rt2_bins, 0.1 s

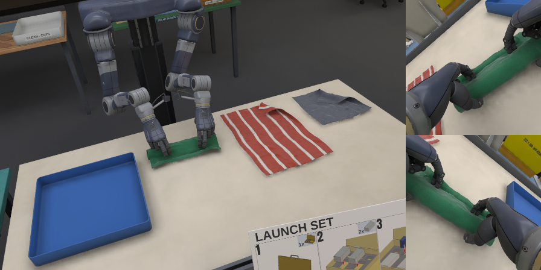R 510 -78 28, -3 13 -99, 100 6 -2, 58, tips 15 10 124, 24 83 126, 6 84 125, -10 40 66, -22 39 59. L 519 75 28, -4 -13 -99, -99 16 2, 58, tips 15 -10 124, 24 -83 126, 6 -84 125, -10 -41 66, -21 -39 60. Base. Camera 1630 -188 916, -77 19 -60, 31 94 -10

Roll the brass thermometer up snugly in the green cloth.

0 128 128 127 128 128 128 101 128 128 128 128 128 128 128 128 128 128 128 128 128 128 128 128 128 127 128 128 128 101 128 128 128 128 128 128 128 128 128 128 128 128 128 128 128 128 128 128
